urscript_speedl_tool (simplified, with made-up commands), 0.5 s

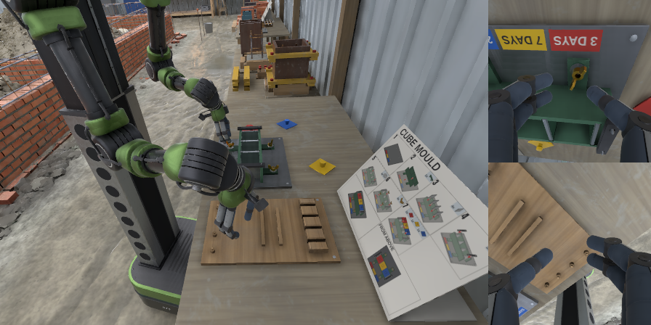R -37 487 404, 0 100 0, -65 0 -76, 39, tips 0 -29 145, 12 28 147, -12 28 146. L -103 568 940, 24 96 -11, 13 8 99, 40, tips 0 29 145, 12 -28 147, -12 -28 147. Base. Camera 1500, -3 60 80, 100 6 0

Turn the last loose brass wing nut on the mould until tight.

right: speedl(in_tool([0.000, -0.001, 0.000, 0.00, 0.00, 0.00]), a=5)
right: rq_move(176)
right: set_thumb([0.000, 0.000, 0.000])
right: set_index([0.000, 0.000, 0.000])
right: set_middle([0.000, 0.000, 0.000])
left: speedl(in_tool([-0.002, -0.002, 0.004, -0.02, -0.06, 0.25]), a=5)
left: rq_move(175)
left: set_thumb([0.000, 0.000, 0.000])
left: set_index([0.000, 0.000, 0.000])
left: set_middle([0.000, 0.000, 0.000])
set_base([0.000, 0.000, 0.000])
